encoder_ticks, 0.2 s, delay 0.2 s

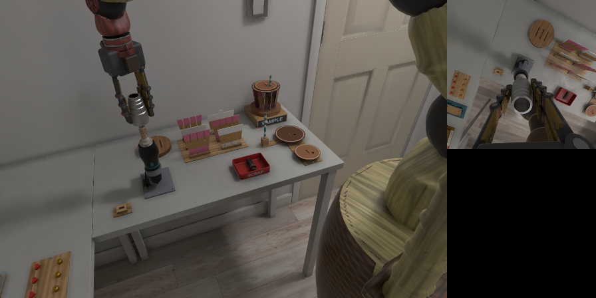R joints -29 30 20 68 0 61 -164, 646 340 287, 1 0 -100, 23 -97 1, 45. Torso joints 256. Base. Camera -70 489 667, 69 -39 -61, -53 -84 -6
1718,2392,2277,2825,2043,2739,183,45,256,0,0,2048

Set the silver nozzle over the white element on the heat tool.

1717,2416,2300,2830,2042,2688,184,36,256,0,0,2048
